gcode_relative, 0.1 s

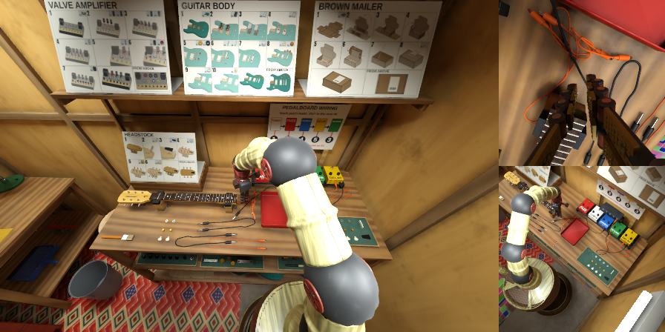R 601 158 99, 0 0 -100, -95 -32 0, 14. Base. Camera 60 185 900, 70 -8 -71, -11 -99 0

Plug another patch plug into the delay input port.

G91 G1 X0.2 Y-0.1 Z-8.8 A-0.1 B-0.1 C7.9 S13.9
